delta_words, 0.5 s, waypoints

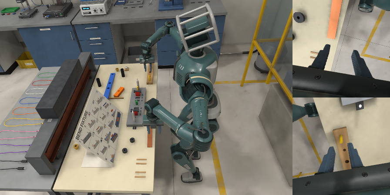R -69 964 1381, 0 100 0, -100 0 5, 30. L -38 968 769, 0 100 -1, 100 0 -3, 50. Base. Camera 1099, -6 67 74, 100 9 0

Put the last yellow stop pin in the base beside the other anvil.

R right 2 down 65 away 4 tipaway 0 L right 0 B500500500
